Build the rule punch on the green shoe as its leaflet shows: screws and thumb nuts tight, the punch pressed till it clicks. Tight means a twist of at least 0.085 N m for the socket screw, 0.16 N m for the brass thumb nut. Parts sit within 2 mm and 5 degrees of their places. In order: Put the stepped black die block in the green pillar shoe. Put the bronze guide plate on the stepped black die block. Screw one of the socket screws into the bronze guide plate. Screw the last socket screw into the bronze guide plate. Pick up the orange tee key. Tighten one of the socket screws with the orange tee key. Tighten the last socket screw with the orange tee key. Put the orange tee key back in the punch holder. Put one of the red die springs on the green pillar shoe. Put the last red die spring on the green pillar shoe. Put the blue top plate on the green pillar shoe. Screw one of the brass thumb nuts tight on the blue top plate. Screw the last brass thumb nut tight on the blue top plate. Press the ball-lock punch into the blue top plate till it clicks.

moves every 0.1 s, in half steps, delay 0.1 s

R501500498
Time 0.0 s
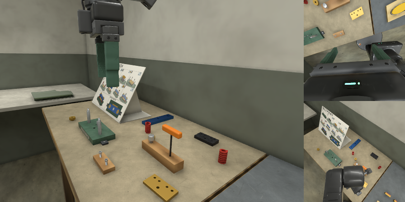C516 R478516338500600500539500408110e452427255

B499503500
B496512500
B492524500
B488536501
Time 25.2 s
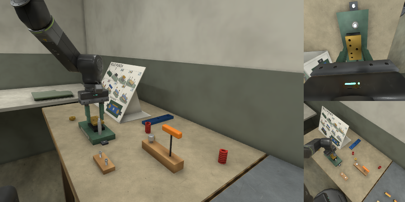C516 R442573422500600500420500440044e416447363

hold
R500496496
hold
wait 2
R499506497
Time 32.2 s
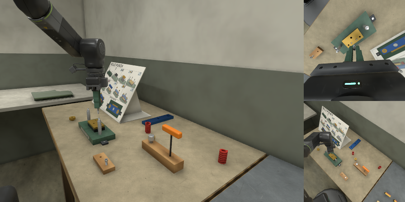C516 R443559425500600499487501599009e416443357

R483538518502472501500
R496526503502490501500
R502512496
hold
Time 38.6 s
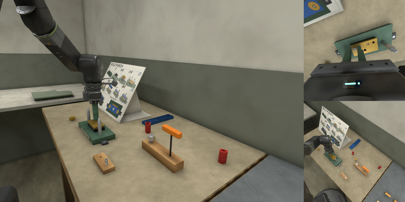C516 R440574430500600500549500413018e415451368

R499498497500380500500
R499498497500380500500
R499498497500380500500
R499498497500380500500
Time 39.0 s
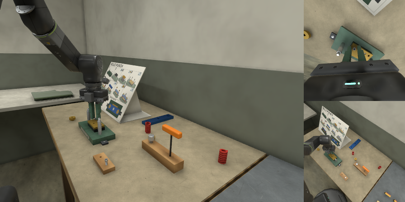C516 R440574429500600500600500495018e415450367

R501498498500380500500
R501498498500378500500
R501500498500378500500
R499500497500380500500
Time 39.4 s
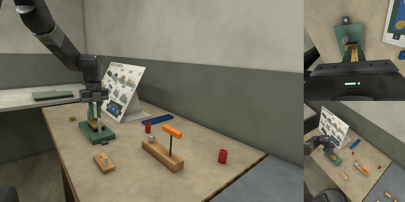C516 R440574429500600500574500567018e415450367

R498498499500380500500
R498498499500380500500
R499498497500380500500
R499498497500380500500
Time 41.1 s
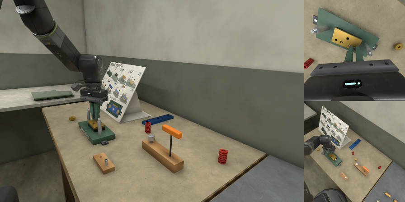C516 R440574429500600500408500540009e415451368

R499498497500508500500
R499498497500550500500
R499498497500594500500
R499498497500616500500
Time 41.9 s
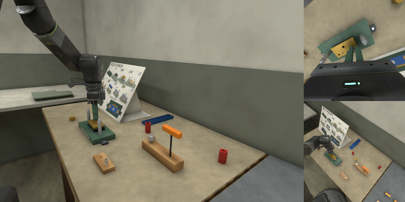C516 R440574429500600500498500600009e415450367

R499500497500620500500
R499500497500620500500
R499500497500620500500
R499500497500620500500
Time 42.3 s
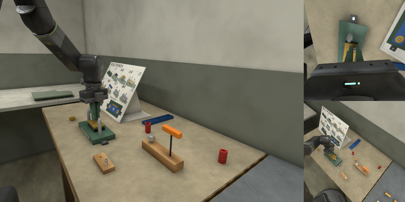C516 R440574429500600500569500572008e415450367

R498498499500620500500
R498500499500620500500
R499500497500620500500
R499500497500620500500
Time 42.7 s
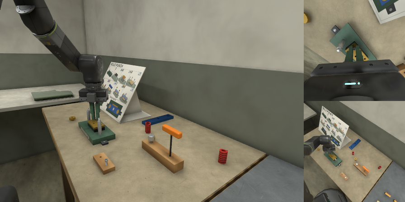C516 R440574429500600500600500492009e415450367

R501500498500620500500
R501500498500620500500
R499498497500620500500
R499498497500620500500
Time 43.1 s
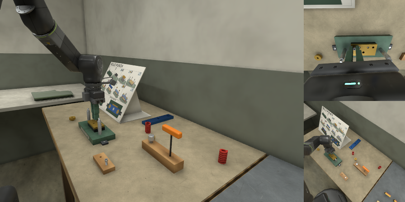C516 R440574429500600500556500417008e415451368

R499500497500620500500
R499500497500620500500
R501500498500620500500
R501500498500622500500
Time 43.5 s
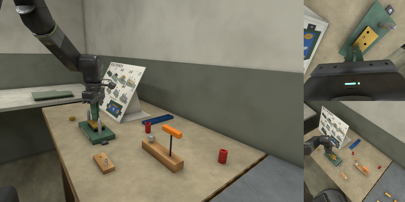C516 R440574429500600500471500404009e415450368

R501500498500622500500
R499500497500620500500
R499498497500612500500
R499498497500570500500
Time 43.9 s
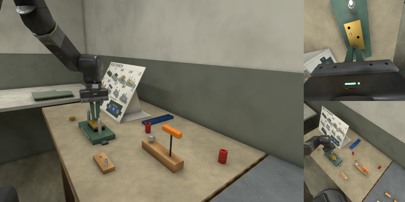C516 R440574429500600500407500464008e415451368

R499498497500526500500
hold
hold
R499498497500500500514
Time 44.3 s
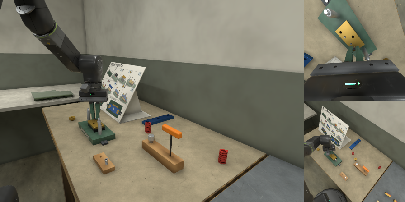C516 R440574429500600500400500494008e415451368

R499498497500500500510
hold
hold
hold
hold
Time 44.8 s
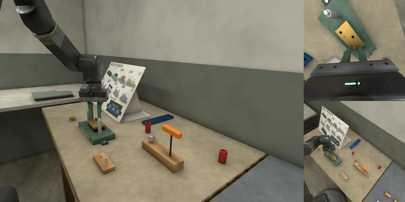C516 R440574429500600500400500494018e415450368

R500500500500492500500
R501500498500450500500
R501498498500404500500
R499498497500384500500
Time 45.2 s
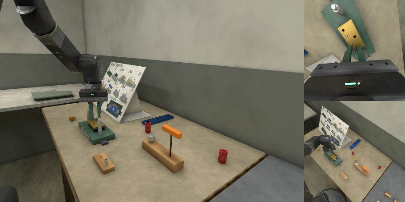C516 R440574429500600500405500470018e415451368

R499498497500380500500
R499498497500380500500
R499498497502380501500
R499500497502380501500
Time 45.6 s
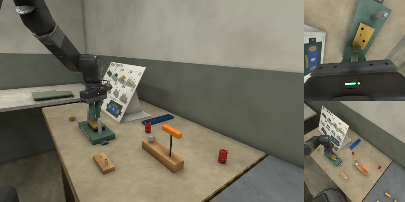C516 R440574429500600500463500407018e415451368

R501500498500378500500
R500498500500378500500
R500498500500380500500
R499498497500380500500
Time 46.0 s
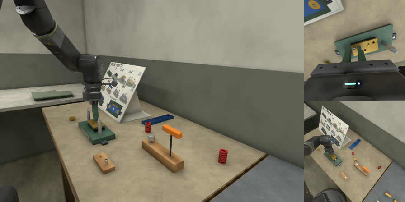C516 R440574430500600500550500414018e415451368

R499498497500380500500
R499498497500380500500
R501498498500380500500
R501500498500380500500
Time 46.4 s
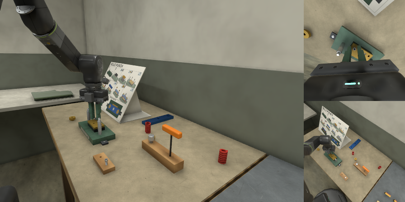C516 R440574430500600500600500496018e415451368

R499500497500380500500
R499498497500378500500
R499498497500378500500
R501498498500380500500
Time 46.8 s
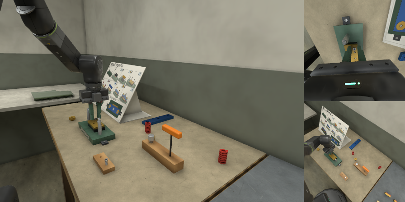C516 R440574429500600499573501568018e415451368

R501498498500380500500
R499498497502380501500
R499500497502380501500
R499498497500380500500
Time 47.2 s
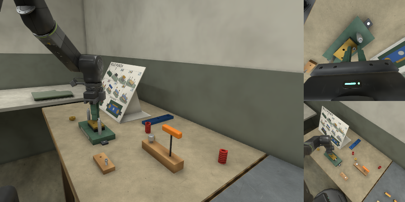C516 R440574429500600500493500600018e415451368

R501498498501378498500
R499498497502378501500
R499498497500388500500
R500498500500430500500
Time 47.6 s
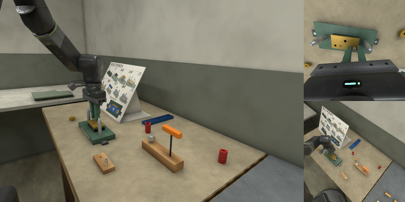C516 R440574429500600500418500557018e415451368

R500500500500474500500
hold
R499498497
hold
hold
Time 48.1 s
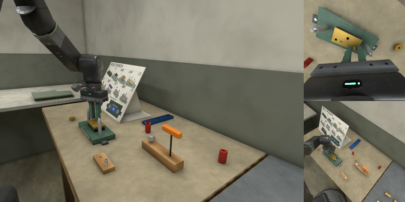C516 R440574430500600500408500538018e415451368

R499500497500500500482
hold
hold
hold
hold
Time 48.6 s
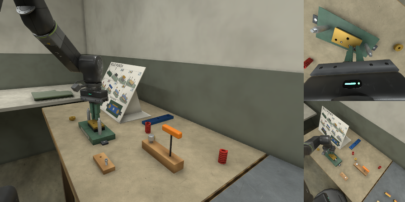C516 R440574429500600499408500538009e415451368

hold
R499498497502528501500
R499498497502574501500
R499498497500608500500
R499498497500620500500
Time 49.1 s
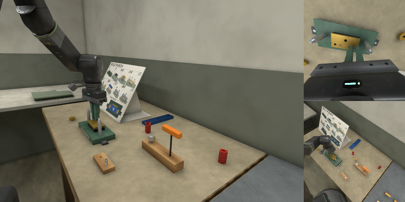C516 R440574429500600500435500576009e415451368

R499498497500620500500
R499498497500620500500
R499498497500620500500
R499498497500620500500
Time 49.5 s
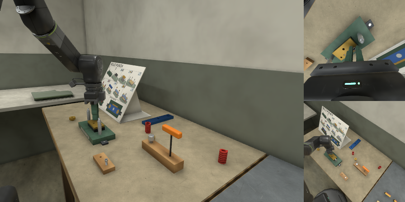C516 R440574429500600500519500598009e415450368

R499498497500620500500
R499498497500622500500
R499498497500622500500
R499498497500620500500
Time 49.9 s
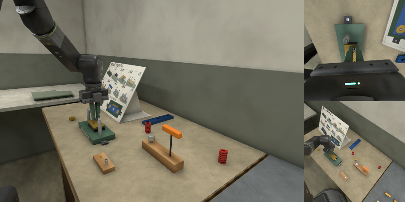C516 R440574429500600500583500556009e415451368

R499498497500620500500
R499498497500620500500
R499498497500620500500
R499498497500620500500
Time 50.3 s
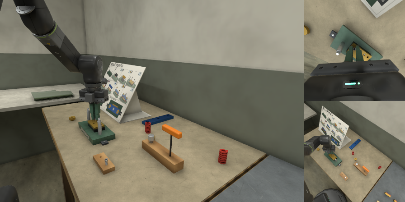C516 R440574429500600500596500471009e415451368

R499498497500620500500
R499498497500622500500
R499498497500622500500
R499498497500620500500
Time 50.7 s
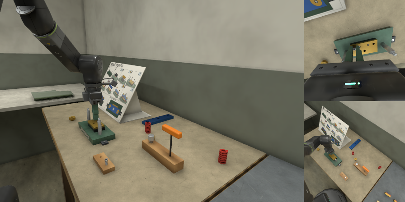C516 R440574429500600500536500407009e415451368

R499498497500620500500
R499498497500620500500
R499498497500620500500
R499498497500622500500
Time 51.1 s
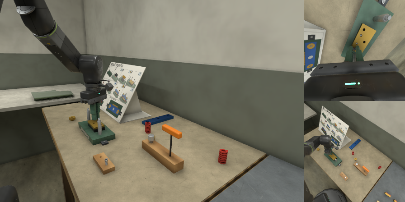C516 R440574429500600500450500413009e415451368

R499498497501622498500
R499498497501620498500
R499498497500592500500
R499498497500546500500
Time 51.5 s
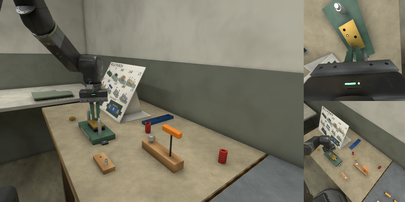C516 R440574429500600500401500483009e415451368

hold
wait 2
R499498497500500500515
R499498497500500500509
hold
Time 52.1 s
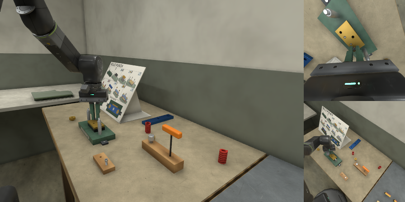C516 R440574429500600500400500494009e415451368

hold
hold
hold
R500498500500474500500
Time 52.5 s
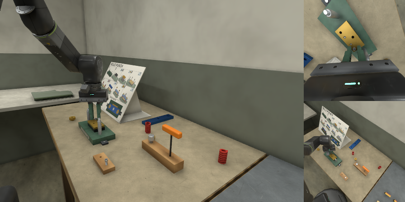C516 R440574429500600500400500494018e415451368

R500498500500426500500
R499498497500392500500
R499498497500380500500
R499498497500380500500
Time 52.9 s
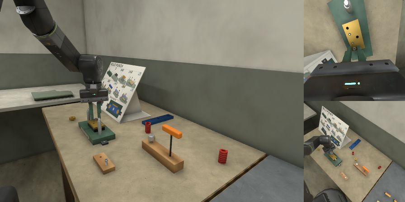C516 R440574429500600500413500450018e415451368

R501500498500380500500
R501500498500380500500
R501498498500380500500
R499498497499378502500
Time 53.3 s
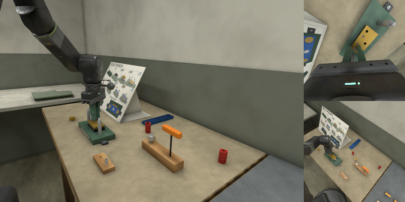C516 R440574430501600500485500401018e415451368

R499498497499378502500
R499498497500380500500
R499498497500380500500
R499498497500380500500
